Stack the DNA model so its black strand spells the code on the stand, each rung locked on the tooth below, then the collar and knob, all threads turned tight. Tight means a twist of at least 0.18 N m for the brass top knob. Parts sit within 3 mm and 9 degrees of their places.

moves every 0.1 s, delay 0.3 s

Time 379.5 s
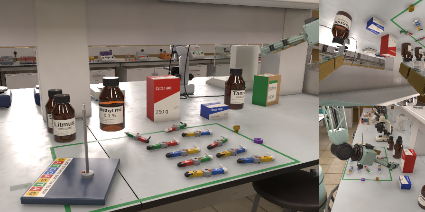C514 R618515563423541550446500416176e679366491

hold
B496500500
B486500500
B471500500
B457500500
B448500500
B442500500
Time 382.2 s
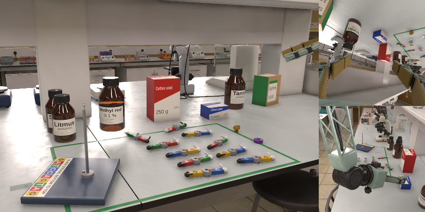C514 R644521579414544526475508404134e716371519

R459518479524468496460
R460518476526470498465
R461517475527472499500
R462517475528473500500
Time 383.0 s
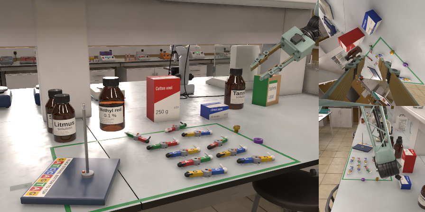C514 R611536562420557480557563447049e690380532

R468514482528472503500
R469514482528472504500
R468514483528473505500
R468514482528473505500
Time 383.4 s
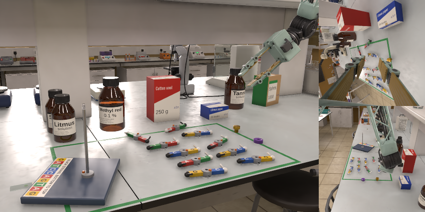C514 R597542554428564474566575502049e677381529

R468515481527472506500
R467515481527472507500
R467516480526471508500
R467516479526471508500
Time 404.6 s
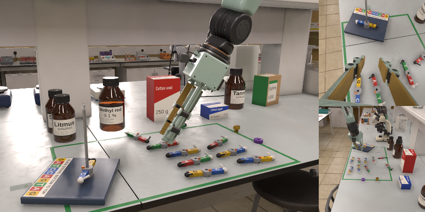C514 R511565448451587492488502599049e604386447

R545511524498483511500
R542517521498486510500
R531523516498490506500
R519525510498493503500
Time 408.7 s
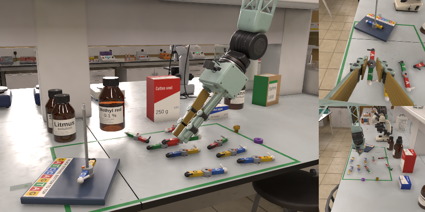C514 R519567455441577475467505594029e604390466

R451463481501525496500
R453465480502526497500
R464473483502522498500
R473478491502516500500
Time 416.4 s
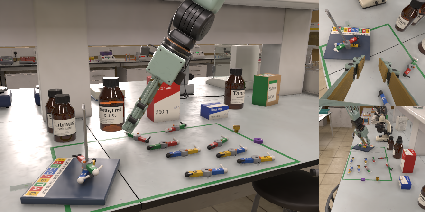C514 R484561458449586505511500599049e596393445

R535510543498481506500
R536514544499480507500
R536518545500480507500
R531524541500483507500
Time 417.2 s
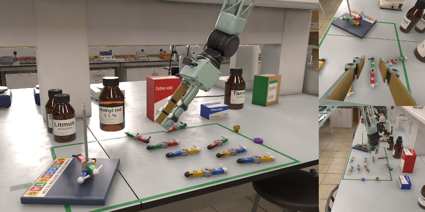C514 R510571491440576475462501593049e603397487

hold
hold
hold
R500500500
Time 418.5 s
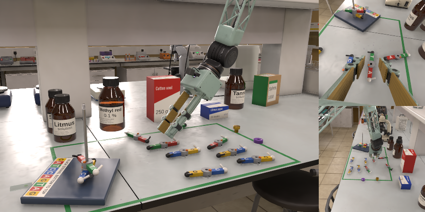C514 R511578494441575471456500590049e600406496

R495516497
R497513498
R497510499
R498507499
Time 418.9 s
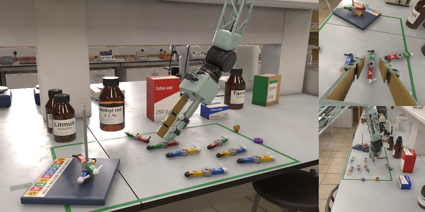C514 R510584493441575471456501590049e597410497

hold
hold
R501500500
R500500500500501500460
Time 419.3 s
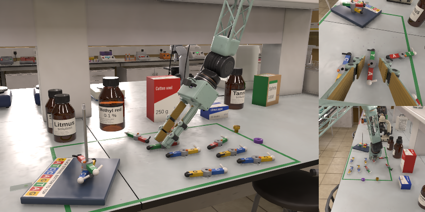C514 R508588492441575471456500590049e594413498

R500501500500501500460
R500500500500500500460
hold
R500500500500500500461
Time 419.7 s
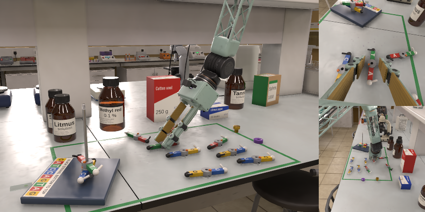C514 R508588492441575471456500590049e594414497

hold
hold
hold
R499490499
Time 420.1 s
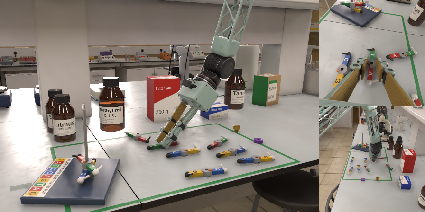C514 R508588492441575471457500590029e594414497

R497479497501501501500
R491466490501503501500
R483459482501505500500
R476456474500507498500
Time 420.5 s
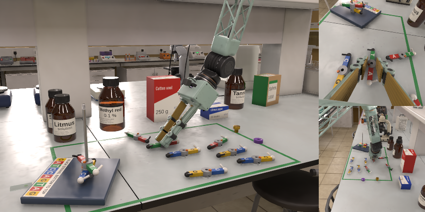C514 R508586492440575471457500590029e594413497

R471456469499509498500
R468458465498511498500
R467460463498511499500
R467461463499512499500
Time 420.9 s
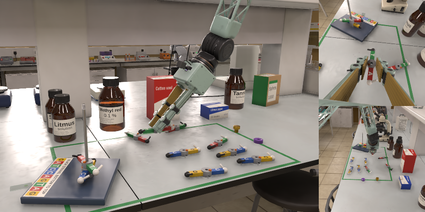C514 R501569484439576477464500593029e599401485

R467463463499513499500
R467464461500514499500
R467465460500515499500
R466466459501516500500
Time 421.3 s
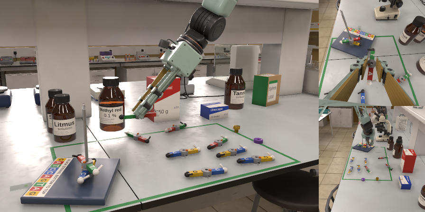C514 R487553469438577485481504598029e602391466

R467467459501517501500
R469470459502517501500
R469471462502517502500
R469475464502516503500
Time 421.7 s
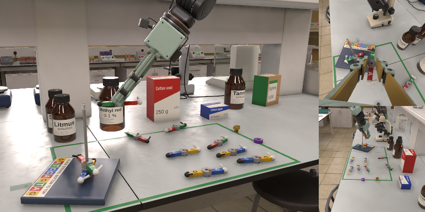C514 R474539452438579499503503600029e604385447

R472483465502514504500
R475491470503511504500
R482502479502506503500
R489506489
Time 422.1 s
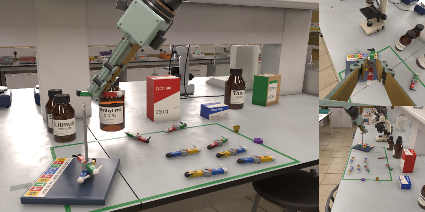C514 R462529436439578515526502597029e603386430

R496504496
hold
hold
hold
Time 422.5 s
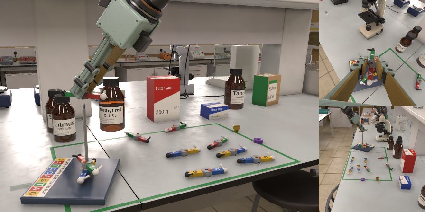C514 R456530428439576522534500594029e598391420

hold
R500506500
R500511500500501500500
R499512501
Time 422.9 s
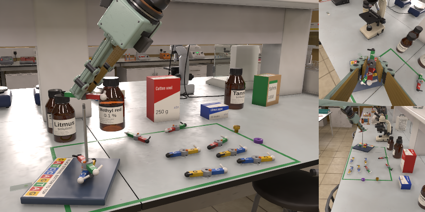C514 R456530428438576521533501594029e599390421

R500508500
R500507500
R500509500
R500510500
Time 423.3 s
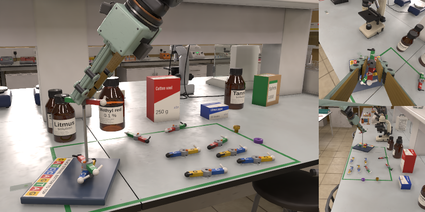C514 R456534428438576522534500594029e597392420

R500509500
R500508500
R500508500
hold
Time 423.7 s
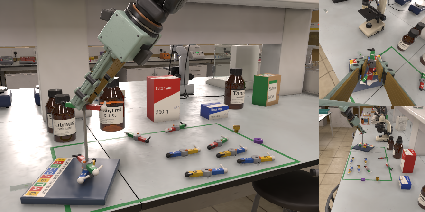C514 R456537428438576522534501594029e595394420

hold
hold
hold
R500506501
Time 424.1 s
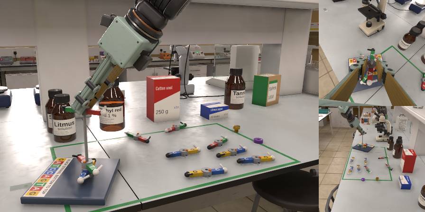C514 R456540428438576522534500594029e594395420

R500513500
R500522500
R500527500
R500529500
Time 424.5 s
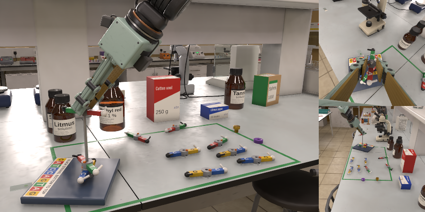C514 R456541428438576522534501594029e593396420

R500529500
R501529499
R500529500
R500529500
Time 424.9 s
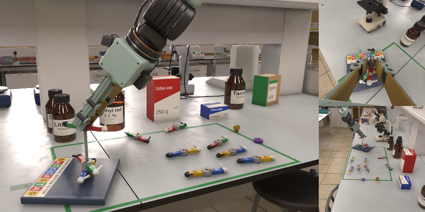C514 R456552428438576522534500594029e588401419

R500528500
R500524500
R500519500
R500513500
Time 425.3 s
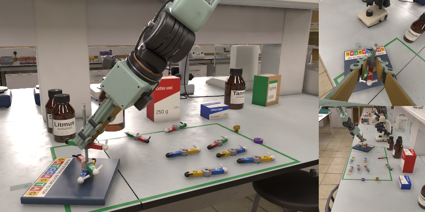C514 R456565428439576522534500594029e583408419

R501510500
R501506500
R500504500
R500502500
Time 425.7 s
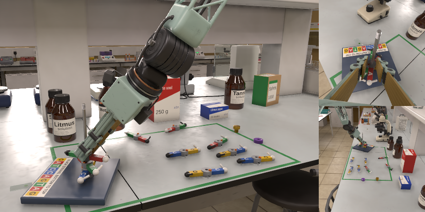C514 R456572428438576522534500594029e579413418

hold
hold
R500502500500500500520
hold
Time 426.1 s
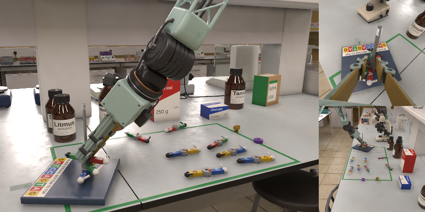C514 R456573428438575522534500594029e578414418

hold
hold
hold
hold
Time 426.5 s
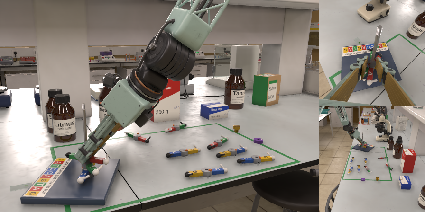C514 R456573428438575522534500594035e578414418

R504495498500499499500
R512486496500498498500
R523479496501494496500
R534481499502489493500
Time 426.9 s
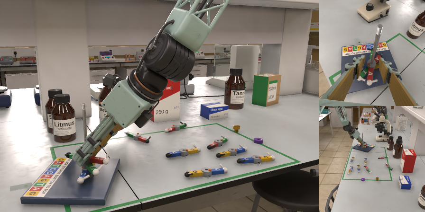C514 R456574428438576522534500594049e578415418

R539484503503486490500
R537488509501485490500
R531492516498486492500
R528497524497487493500
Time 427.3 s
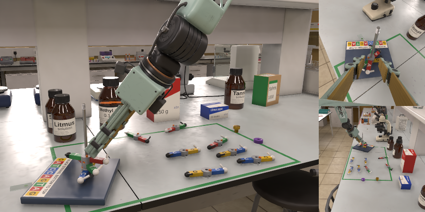C514 R467566427441579517523496597049e584406419

R528498524497487493500
R525499521497489495500
R520502518497492496500
R516503514496494498500
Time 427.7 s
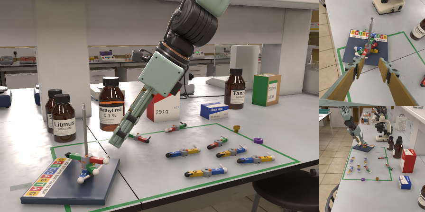C514 R479562433447584506503496600049e593396429

R514503513497494499500
R514501513497494500500
R513501513497495500500
R512500513497495500500
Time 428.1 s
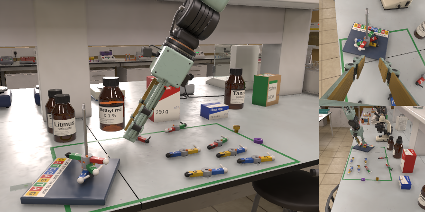C514 R486561440450587496492500600049e596392439

R513501514498494499500
R519502517497493500500
R525503522496492502500
R528502525495491503500
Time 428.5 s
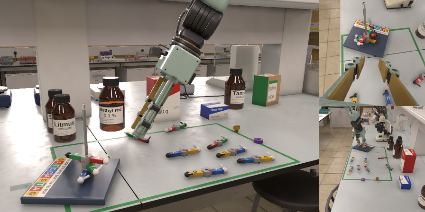C514 R491561445451586489484504599049e599390446

R530503525495491503500
R533506527497492504500
R535508529498493506500
R538511531499495507500
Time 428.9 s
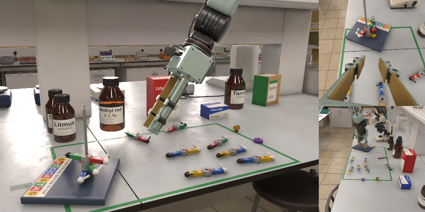C514 R501561454450584479473508596049e602389457

R540515532501496507500
R540520532502497506500
R534526527503498505500
R523530520503498503500
